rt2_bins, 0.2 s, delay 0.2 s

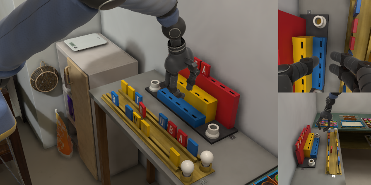R 631 -577 182, 24 -6 -97, -93 25 -25, 22, tips 0 -23 177, 15 21 178, -15 21 178. Camera -241 -1166 841, 61 57 -54, 68 -73 0

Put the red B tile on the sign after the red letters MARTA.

0 108 125 104 128 129 128 219 128 128 128 128 128 128 128 128 128
